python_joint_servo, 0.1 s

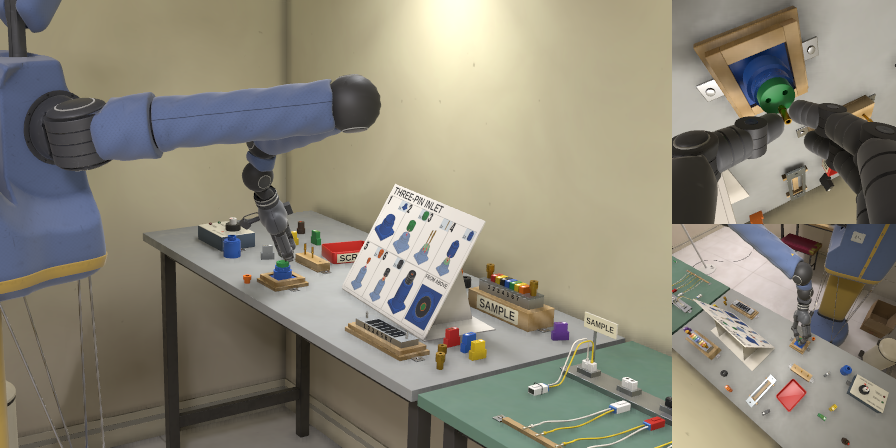R joints 102 44 -116 129 -56 -32 108, 698 -149 85, 48 15 -86, 42 83 38, 11, tips 0 -11 174, 15 14 174, -15 30 178. Torso joints 649. Camera -1012 -2245 859, 65 72 -25, 75 -66 1
arm.servo_j([1.783, 0.776, -2.027, 2.259, -0.984, -0.553, 1.893])
arm.gripper.move(0.011)
arm.move_thumb(0.000, -0.011, 0.174)
arm.move_index(0.015, 0.014, 0.174)
arm.move_middle(-0.015, 0.030, 0.178)
torso.move(0.649)

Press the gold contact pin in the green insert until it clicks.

arm.gripper.move(0.019)
arm.move_thumb(0.000, -0.018, 0.175)
arm.move_index(0.015, 0.017, 0.175)
